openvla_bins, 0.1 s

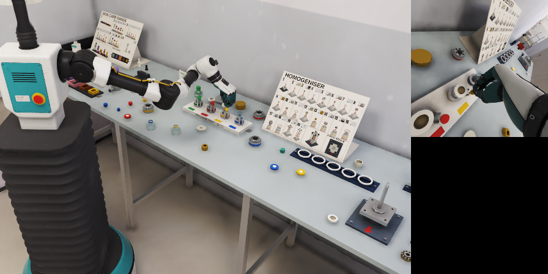R 106 -161 1894, -2 84 55, 97 15 -20, 0, tips 15 42 124, 24 51 125, 6 51 125, -10 41 60, -21 40 55. Base. Camera 1017, 2 -84 -55

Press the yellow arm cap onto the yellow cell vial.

128 130 128 128 128 128 0 128 128 128 128 128 128 128 128 128 128 128 128 128 128 128 128 128 128
